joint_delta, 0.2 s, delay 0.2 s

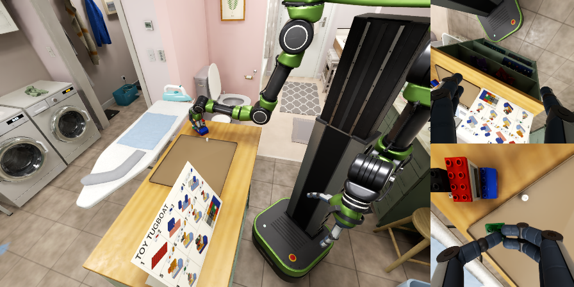R joints 54 10 86 -22 -55 -148, 360 -674 113, 3 -10 -99, -18 98 -11, 0, tips 0 -9 129, 12 7 130, -12 8 130. L joints 6 -16 142 -8 -101 -128, 360 211 265, 4 -40 -92, 56 77 -31, 126, tips 0 75 145, 12 -74 147, -12 -74 147. Torso joints 802. Base. Camera 787 325 880, -37 -66 -65, -84 54 -6

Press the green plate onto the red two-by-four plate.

R599528478514511465500t500507495i500496498m500494497 L500501499500500500500 B500500500
